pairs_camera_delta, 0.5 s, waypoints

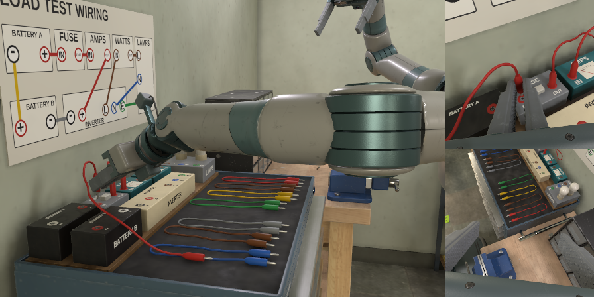R 347 -358 1323, -45 84 -28, -69 -13 71, 128. L -249 69 890, -70 41 59, 58 -17 80, 11. Base. Camera 344, -1 -98 -20

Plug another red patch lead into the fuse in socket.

R: position x=+0 y=+0 z=+0 | L: position x=-1 y=+19 z=+4 grip=-11 | base forward=+0 left=+0 turn_left=+0.0
